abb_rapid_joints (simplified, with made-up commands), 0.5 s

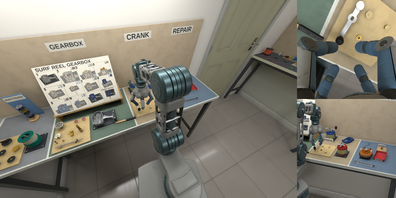R joints -17 0 2 116 0 62 105, 519 142 101, 0 0 -100, 3 -100 0, 52, tips 0 -35 157, 36 0 157, 0 36 157, -36 0 157. Torso joints 545. Camera 20 154 667, 68 -8 -72, -11 -99 0
MoveAbsJ [-17.5,0.3,2.3,116.2,0.3,61.8,105.2], v10, fine, tool0;
g_MoveTo 52.3;
Set_thumb [0.0,-35.1,156.7];
Set_index [35.9,0.0,156.7];
Set_middle [0.0,36.2,157.1];
Set_ring [-35.7,0.0,156.7];
Set_torso [544.9];

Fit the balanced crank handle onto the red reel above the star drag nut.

MoveAbsJ [-22.0,3.2,4.9,117.3,-0.1,57.6,121.4], v80, fine, tool0;
g_MoveTo 55.8;
Set_thumb [0.0,-37.5,157.8];
Set_index [37.9,0.0,157.7];
Set_middle [0.0,38.1,157.9];
Set_ring [-37.7,0.0,157.7];
